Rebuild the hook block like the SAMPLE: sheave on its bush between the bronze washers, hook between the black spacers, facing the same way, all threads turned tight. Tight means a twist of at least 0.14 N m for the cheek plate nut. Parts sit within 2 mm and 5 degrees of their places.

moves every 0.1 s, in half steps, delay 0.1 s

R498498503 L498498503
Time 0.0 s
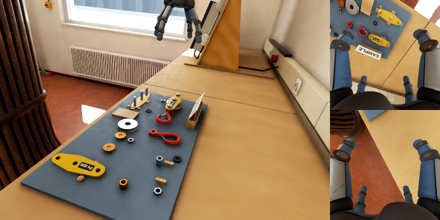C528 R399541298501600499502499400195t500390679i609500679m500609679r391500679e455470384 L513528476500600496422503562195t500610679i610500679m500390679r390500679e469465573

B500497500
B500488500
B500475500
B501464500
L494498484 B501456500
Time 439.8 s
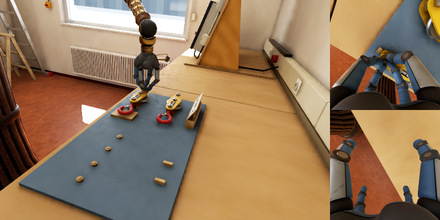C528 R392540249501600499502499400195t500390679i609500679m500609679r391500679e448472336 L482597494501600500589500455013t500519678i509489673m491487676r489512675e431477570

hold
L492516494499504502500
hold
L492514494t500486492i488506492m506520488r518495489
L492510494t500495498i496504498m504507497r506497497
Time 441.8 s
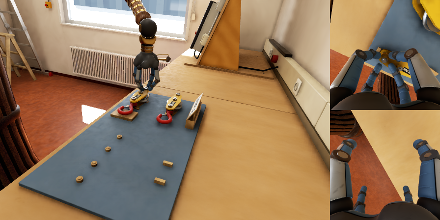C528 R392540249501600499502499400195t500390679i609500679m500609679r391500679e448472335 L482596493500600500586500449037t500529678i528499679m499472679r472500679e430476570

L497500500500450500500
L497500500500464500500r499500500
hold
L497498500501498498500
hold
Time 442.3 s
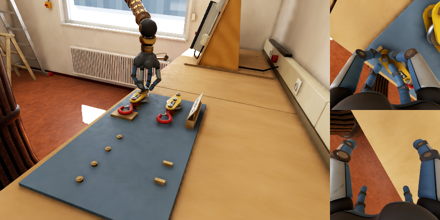C528 R392540249501600499502499400195t500390679i609500679m500609679r391500679e448472335 L482596493500600499596500473038t500529679i528500679m500471679r472500679e430477571

L498498499500500500500
hold
hold
L499500502t500498500i497500500m500502500r503500500
L499500504t500496500i495500500m500504500r505500500
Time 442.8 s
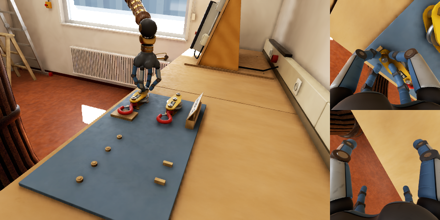C528 R392540249501600499502499400195t500390679i609500679m500609679r391500679e448472335 L482596493500600500596500473038t500529679i528500679m500471679r471500679e430477570

Lt500496500i495500500
L497500500t500496500i495500500m500505500r505500500
L497502500t500496500i494500500m500505500r505500500
L497504500t500496500i494500500m500505500r505500500
L497508500t500496500i494500500m500505500r505500500
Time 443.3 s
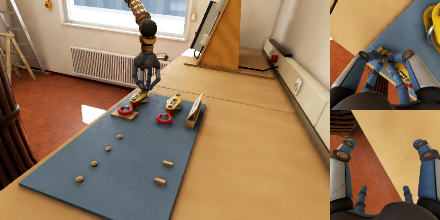C528 R392540249501600499502499400195t500390679i609500679m500609679r391500679e448472335 L482596493500600499596500473026t500522679i521500679m500477679r479500679e430477571

L497510500t500496500i499500499m500502500r504500500
L497512500t500495500m500500499r503500501
L498514499t500499499i495500498m500504498r500499500
Lt500496497i490500496m500509496r503500498
L498514503m500509496
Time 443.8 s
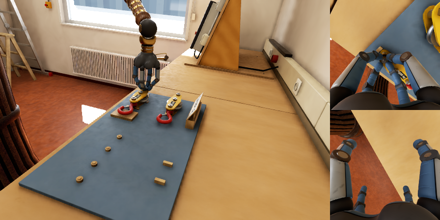C528 R392541249501600499502499400195t500390679i609500679m500609679r391500679e448472335 L482596493500600500596500473022t500519679i521499680m500477679r484500678e430478570

hold
hold
Lt500495497i488500495m501511495r507500497
L497512500500504500500t500488494i479500489m501521489r516500492
L497512500500522500500t500481489i469500481m501531481r526500484
L497512500497540500500t500480488i466500478m501533479r528500482
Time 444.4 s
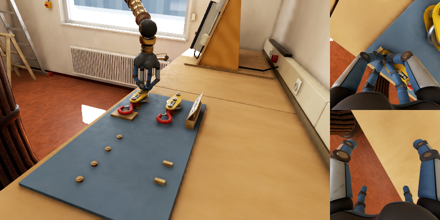C528 R392541249501600499502499400195t500390679i609500679m500609679r391500679e448472335 L482596493500600501595500469020t500519678i520500679m498479679r484500677e430477570

L496512499497530500500
Lm504532479
Lt500479487
hold
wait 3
L497512498499526502500
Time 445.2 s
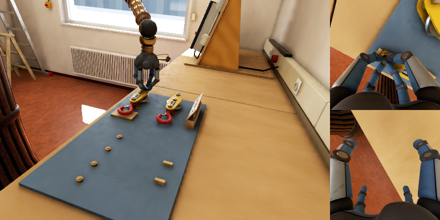C528 R392541249501600499502499400195t500390679i609500679m500609679r391500679e448472335 L482596494501600501589500455020t500519678i518497679m495480679r483502677e431476570

L497512498499546502500
L494512498497534500500
L492512497497516500500
hold
hold
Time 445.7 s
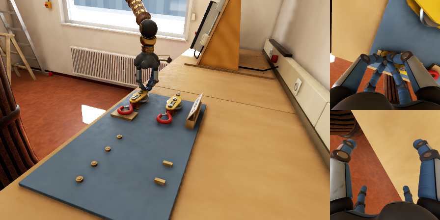C528 R392541249501600499502499400195t500390679i609500679m500609679r391500679e448472335 L483596494501600500578500438020t500520679i515494678m492480679r481503677e431476570

L492508494t500479487i471504480m507531480
L492504494t500485491i480504486m507523486r522496488
L492500494t500497497i496504496m507508495r506496497
L492496494t500505500i509504500m507496500r494497501
L492496494t500506500i511504501m504493500r493496502
L494496498500498500500t500506500i513505503m505492501r492496502
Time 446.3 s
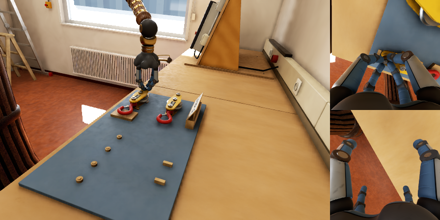C528 R392540249501600499502499400195t500390679i609500679m500609679r391500679e448472335 L482596494500600500578500437022t500522678i515496676m496480678r481503677e431475570

L497498500500476500500t500503500i507503502m502495501r495499501
L498500499500452500500i502501500r498500500
L498500499500442500500t500499500i499500500m500501500
L498498499500440500500r501500500
L497498500500438500500
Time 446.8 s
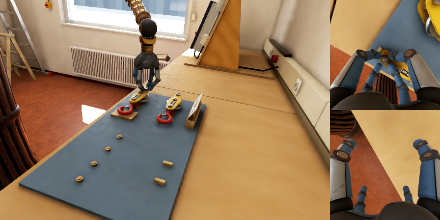C528 R392540249501600499502499400195t500390679i609500679m500609679r391500679e448472335 L482596493500600500593500463033t500527679i527500679m500474679r474500679e430476570

L497500500500438500500
L497500500500440500500
L498498499501444498500
L498498499501466498500
hold
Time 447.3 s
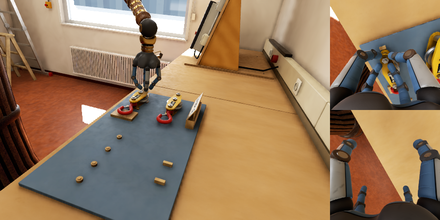C528 R392540249501600499502499400195t500390679i609500679m500609679r391500679e448472335 L482596493500600500598500520032t500526678i526500679m500474679r475500679e430478571

hold
L497498498500500500500t500498500i497500500m500503500r502500500
Lt500492500i492500500m500508500r508500500
L497500498t500493500i494500500m500506500r506500500
L497500498t500495498i491500496m500509496r509500496
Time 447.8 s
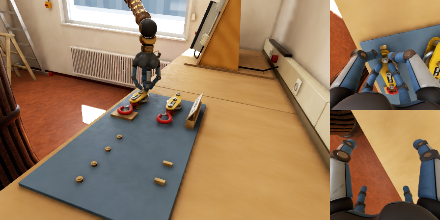C528 R392540249501600499502499400195t500390679i609500679m500609679r391500679e448472335 L482596493500600500597500525027t500523679i524500679m500477679r476500679e430478571

Lt500488493i480500489m500519489r519500489
Lt500481488i471500481m500528482r528500482
Lt500483490i474500484m500522487r523501486
Lt500490495i481501488m499515491r517500490
Lt500491495i480501488m500515490r518500489
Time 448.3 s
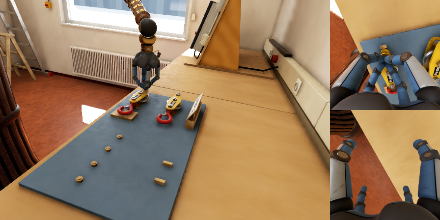C528 R392540249501600499502499400195t500390679i609500679m500609679r391500679e448472335 L481595493500600500597500525003t500512674i515499676m500490674r487500675e430478571

Lt500490494i479501486m500516489r519500487
Li478501486m500517488r520500487
L498508499t500489493i477501485m500518487r521500486
L498510499t500488492i476501484m500519486r522500485
L498514499i475501483m500520485r523500484
L498518499
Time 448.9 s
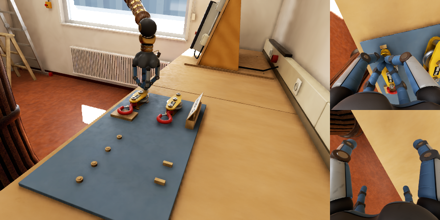C528 R392540249501600499502499400195t500390679i609500679m500609679r391500679e448472335 L481595493500600501597500525003t500512674i515499676m500490674r487500675e430478571

L498522499
L498526499499504502500
L500526500499530502500
L498526499499550502500
L498526499499538502500
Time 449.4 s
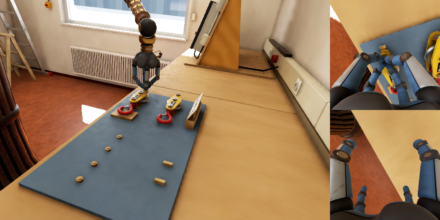C528 R392541249501600499502499400195t500390679i609500679m500609679r391500679e448472336 L481595493500600501599499510003t500512674i515499676m500490674r487500675e430478570

hold
hold
hold
L498526499497530500500
L498526499499554502500
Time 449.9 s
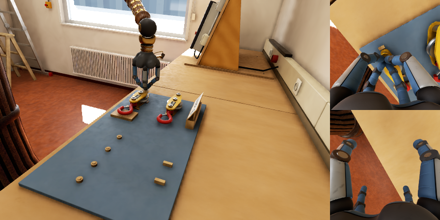C528 R392541249501600499502499400195t500390679i609500679m500609679r391500679e448473336 L481595493500600501600500496003t500512674i515499676m500490674r487500675e431477570

L498526499499538502500
L500526497499514502500
hold
hold
L498526499499530502500
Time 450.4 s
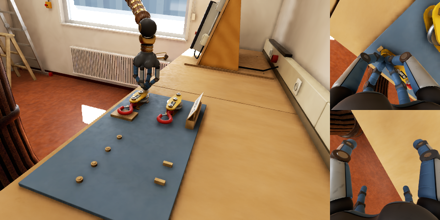C528 R392541249501600499502499400195t500390679i609500679m500609679r391500679e448472336 L482595493500600501596500473003t500512674i515498676m500489674r487500675e431476569

L498526499499554502500
L498526499497540500500
hold
L498526496499504502500
hold
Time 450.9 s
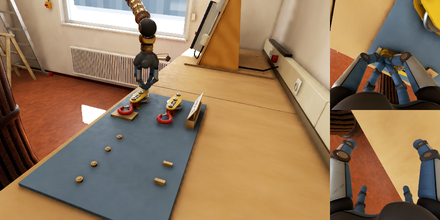C528 R392541249501600499502499400195t500390679i609500679m500609679r391500679e448472336 L482595493501600500587500450003t500512674i515498676m499489674r487500675e431475569

L498526496499506502500
L498526496499526502500
L497526498499542502500
L497526498499532502500
hold
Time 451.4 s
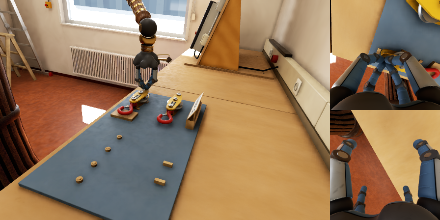C528 R392541249501600499502499400195t500390679i609500679m500609679r391500679e448472336 L482595493500600501575500434004t500512674i514496676m498488674r487501675e432474569

hold
L497526498499524502500
L497526498499544502500
L495526497499534502500
hold
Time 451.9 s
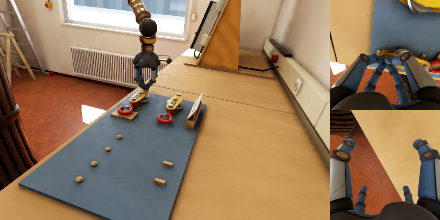C528 R392541249501600499502499400195t500390679i609500679m500609679r391500679e448472336 L482595493500600500560500420005t500511674i514494676m496487675r487502675e432473568

hold
L494520498i477504484m504523485
L494512498t500495497i484504490m504515491r515498491
L494506498t500506502i500504498m504499499r499498499
L495502497t500514505i512504503m504488504r487498504
L495500497t500516505i514504503m504485504r485498504
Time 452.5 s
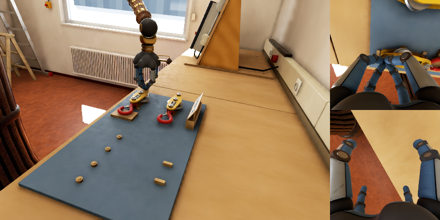C528 R392541249501600499502499400195t500390679i609500679m500609679r391500679e448472335 L482595493500600500558500419005t500512673i514493675m496487675r487502675e432473568

Lt500516506i515505505m503486505
Lt500505502i508504503m501493502r494500502
Li502503501m500498501
Li499501500
Lt500498500m500501500
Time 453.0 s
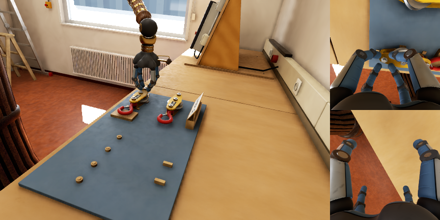C528 R392540249501600499502499400195t500390679i609500679m500609679r391500679e448472335 L482595493499600500558500418036t500528680i529500679m500473679r473500679e432473568

hold
L497500500500494500500
L497500500500484500500
L497498500501456498500
L498498499501426498500
L498500499500414500500
